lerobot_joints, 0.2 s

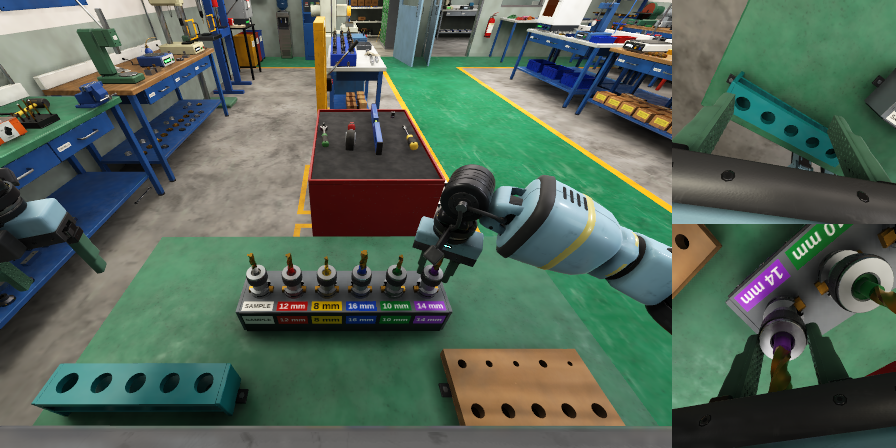R joints 75 42 -70 105 -106 97 84, 441 -208 149, 2 1 -100, 43 90 2, 42. L joints 88 81 -70 114 -87 101 -127, 353 439 260, 1 1 -100, 35 -94 0, 90. Torso joints 519. Base. Head 0 42. Camera 94 0 600, 74 0 -67, 0 -100 0
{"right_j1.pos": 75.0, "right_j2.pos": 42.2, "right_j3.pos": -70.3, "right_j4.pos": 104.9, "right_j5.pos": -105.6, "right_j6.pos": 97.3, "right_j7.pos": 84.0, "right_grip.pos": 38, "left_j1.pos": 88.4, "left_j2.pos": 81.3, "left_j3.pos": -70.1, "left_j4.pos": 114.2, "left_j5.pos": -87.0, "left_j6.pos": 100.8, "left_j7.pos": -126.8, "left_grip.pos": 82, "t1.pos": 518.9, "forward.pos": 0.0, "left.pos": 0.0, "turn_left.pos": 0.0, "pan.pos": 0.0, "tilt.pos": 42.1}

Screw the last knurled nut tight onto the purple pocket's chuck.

{"right_j1.pos": 72.8, "right_j2.pos": 41.5, "right_j3.pos": -67.7, "right_j4.pos": 105.2, "right_j5.pos": -106.3, "right_j6.pos": 99.2, "right_j7.pos": 113.6, "right_grip.pos": 30, "left_j1.pos": 88.4, "left_j2.pos": 81.5, "left_j3.pos": -70.1, "left_j4.pos": 114.3, "left_j5.pos": -86.9, "left_j6.pos": 100.8, "left_j7.pos": -126.8, "left_grip.pos": 82, "t1.pos": 518.6, "forward.pos": 0.1, "left.pos": 0.1, "turn_left.pos": 0.0, "pan.pos": 0.0, "tilt.pos": 42.1}
